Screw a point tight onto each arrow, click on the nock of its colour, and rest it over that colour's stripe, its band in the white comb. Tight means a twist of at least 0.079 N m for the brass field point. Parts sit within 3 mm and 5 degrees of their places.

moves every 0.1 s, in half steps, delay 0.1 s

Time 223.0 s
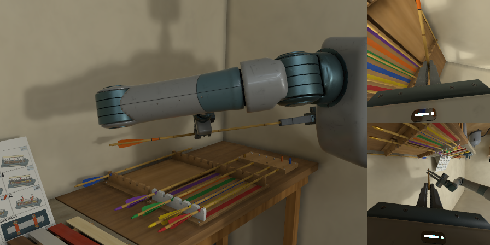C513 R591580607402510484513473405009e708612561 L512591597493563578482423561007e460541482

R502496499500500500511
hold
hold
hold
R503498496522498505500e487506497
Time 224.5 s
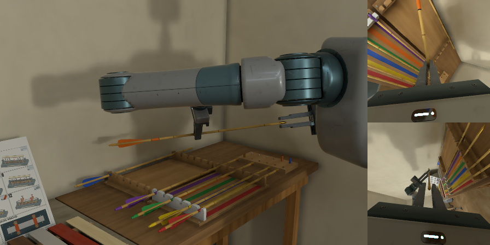C513 R591580607402509483512598482020e701616559 L512592596499583556481445582007e461533490

R501498497647486527500 L503500492459504494500
R501498497649486526500e481508498 L503500492459504494500
R502498499649486526500 L505498491459504494500
R504500498648486525500 L503498492461504493500
R502498499647486526500e481504498 L505498491461504493500
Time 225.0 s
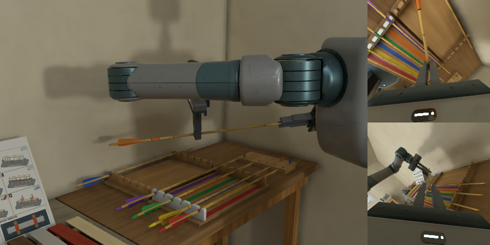C513 R591580607402509483493565576020e698617557 L512592595505596529482472594007e464527502

R503498496647486526500 L503498492461504493500
R501498497647486527500 L505498491459504494500
R501500497647486527500 L503498492459504494500
R502498499647486527500e481504498 L504496494459504494500
R502498499647486526500 L504496494460502495500
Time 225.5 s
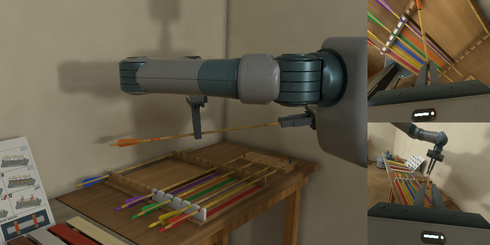C513 R591580607402509483481466592020e695618556 L513592594510599500484501599007e469525515

R502498499648486525500 L503496492463502494500
R501498497648486525500e487502500 L503496492469502495500
R501498497649486526500 L501496493473502495500
R501498497647484527500 L502498495481502498500
R501498497633486525500e486504498 L502498495488502499500
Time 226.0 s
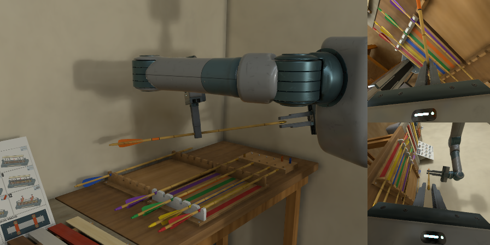C513 R591580607402510484488402513020e693619555 L513592593514596477486525596007e476524527

R501498497591490517500
R501498497549496509480
hold
R504498498504500500500
L502498499
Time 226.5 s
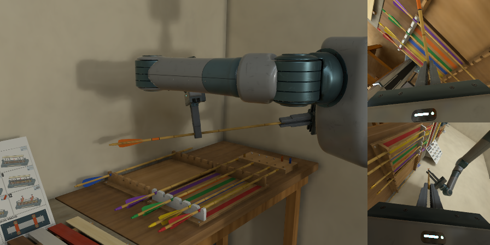C513 R591580607402510484497407463008e691620555 L513592592514595473487529595007e478525529

R502498499486502498500
R502498499444506490500 L500498500502500499500
R501498497400510483500 L500498500507498501500e496494496
R501498497370512477500e505496506 L500498500514498502500
R503498496358514474500 L500498500520498504500
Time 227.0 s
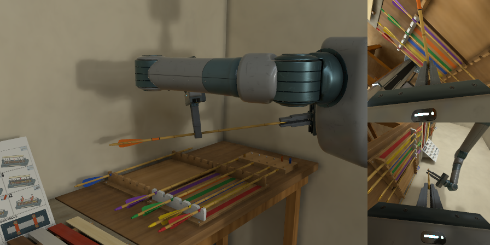C513 R591580607402510484491400496008e692619555 L513592593513596475487527595007e478524529

R501498497355514474500e504496504 L500498500527496505500
R501498497353514473500 L499498503532496506500
R501498497353514473500 L499500503537496506500
R501498497353514473500e508496507 L499498503539496507500
R504498498353514474500 L500498504541496506500
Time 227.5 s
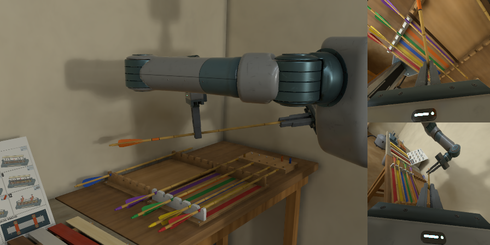C513 R591580607402510483481448583008e694619556 L513592594510599495484506599007e472523520

R504498498353514474500 L500498504541496506500
R504498498353514473500 L500498504541496506500
R502498499353514473500e511494508 L500496504541496506500
R502498499353514473500 L500496504541498506500
R504498498353514474500 L500496504541498506500
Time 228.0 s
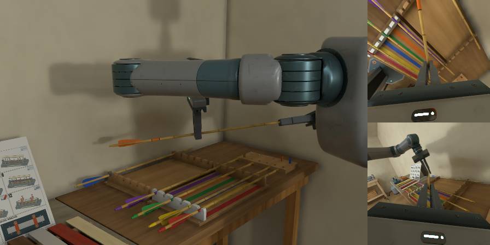C513 R591580607402510483490549587008e697618557 L513592595505597524481477596007e465526507

R504498498353514474500e512496507 L501496502541498506500
R504498498352514475500 L499494503543498506500
R504498498352514475500 L499494503543498506500
R502498499352514475500e512492507 L499494503541498506500
R502498499353514474500 L500494504542498508500
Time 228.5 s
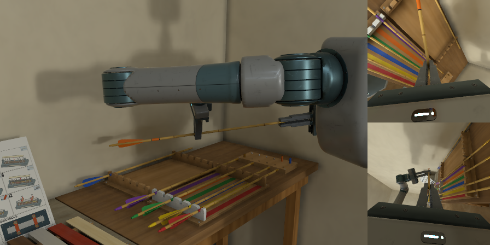C513 R591580607402510483510600501008e700617558 L512592596500586551481450584007e461530495

R504498498353514474500 L500494504541498506500
R504498498353514474500e513492509 L501494502539498507500
R504498498351514474500 L503494501534498505500
R504498498351514474500 L502494499529498505500
R502498499351514474500e516490510 L501496502521500503500
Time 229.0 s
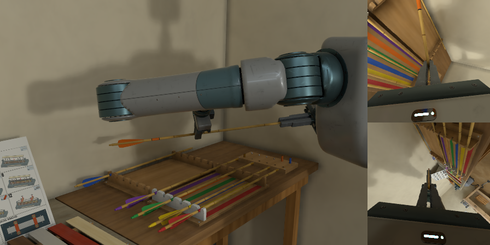C513 R591580607402510483519548415009e703615559 L512591597495569572482428567008e460538485

R502498499361514475500 L501496502515500504500
R502498499400510483500
R504498498444506490500
hold
hold
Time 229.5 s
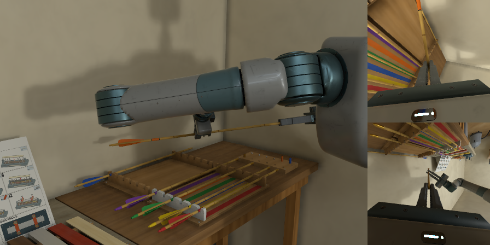C513 R591580607402510484514476404009e707613561 L512591597494563577483423561007e460541482

L501498497
hold
R502498499500500500515
hold
hold
hold
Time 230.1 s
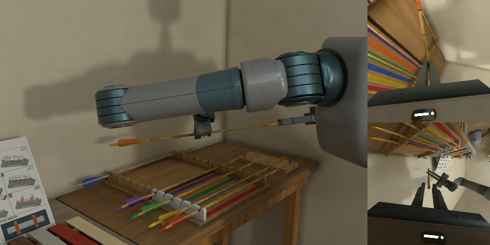C513 R591580607402510484513473405024e707613561 L512591597493563578483423561007e460541482

R508498498
R522496500
R542494504
R561494510
R562498516512500501500 L507498496497496499500
R547508523528502502500 L513502494491492495500e502490526
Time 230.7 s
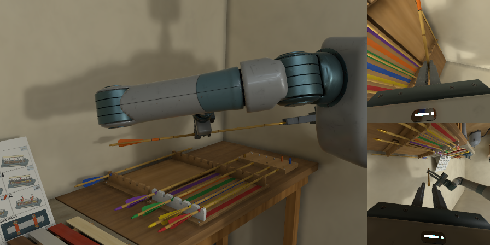C513 R598579608402510484513473405024e711612560 L512591597493563578483423561007e460541482

R529524535555504502500 L525510492481482489500
R515542553583504501500 L539518488464470482500
R509556567610500497500e479508504 L556528481449458474500
R508566579628496492500 L570532474436448469500
R510572582637488483500 L579536470428442467500
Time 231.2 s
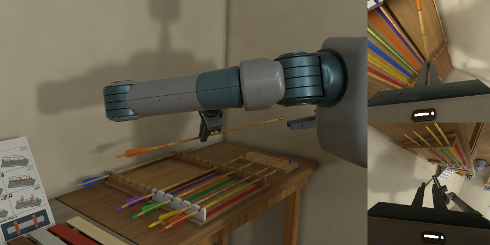C513 R603585616402515491512514402024e713611559 L517593595489575565467435569007e462540494

R510576584640482475500 L585532469424438464500
R510578584641476466500 L584530467429434464500
R511578586640472458500 L577524471438430466500
R514578587637470452500 L561520474453424472500e546516571
R514576587633466445500 L540512482469416478500e533516544
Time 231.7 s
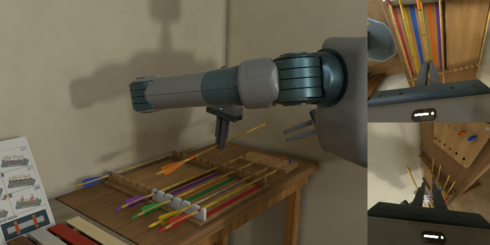C513 R605603635408539504535587466024e711608566 L534601589494599512422488561007e475539522

R515578589631464440500 L523506488484408486500e517514521
R515574589630460433500 L512502492494400492500
R516572590625458432500 L504500496498398496500
R516568586617456431500 L501498497499396498500
R514558578600458437500 L499498498500396500500
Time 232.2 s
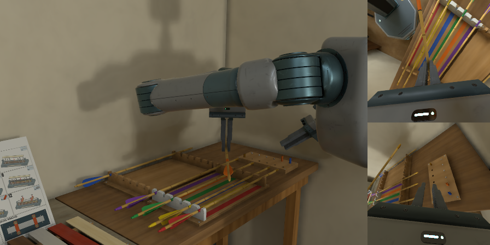C513 R608619654427562529566554553024e714601574 L538603588500600500400500499007e479542527

R511546562581462447500 L502500499500396500500
R508532543555472462500 L496500504500396500500
R505516524531484478500 L487502511500396500500
R502506508515494490500 L470506521500394500500e501510497
L452512535501394502500e501508497
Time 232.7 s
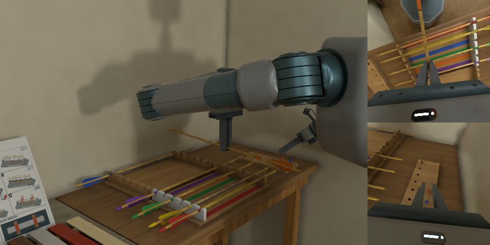C513 R610627665438566544560503580024e714597579 L538603588500600499422500437007e480546527

R501498497502500499500 L438516546501396502500e502508499
L430518553503400501500e503508501
L435518550503412501500e507512505
R499498498 L446514540503430501500e508510507
L464508527501452502500e507508505
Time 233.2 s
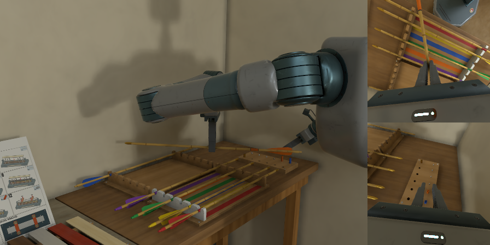C513 R610627665439566545559500581024e714597579 L525607599501600499489499401007e480547527

L478504515501474502500e505504506
L491500504501488502500e504504504
Le502500504
L499498498
hold
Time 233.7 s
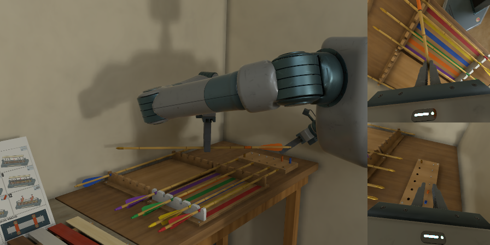C513 R610627665439566545559500580024e714597579 L522608602500600500506500400007e481549527

hold
L501498497500498500500
hold
hold
hold
R501506497
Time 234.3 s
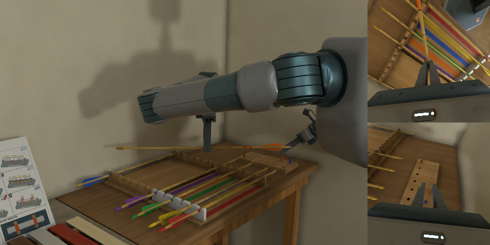C513 R610627665439565545559500580024e714597579 L522608602500600500507500400007e481548527

R501518497
R501536497
R499546498
R499542498
R500530500
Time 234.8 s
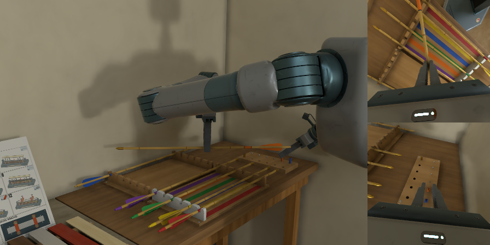C513 R610633665439566545559500581024e714599578 L522608602500600500507500400007e481548527

R502514499
R501506497500500500476
R501500497
hold
hold
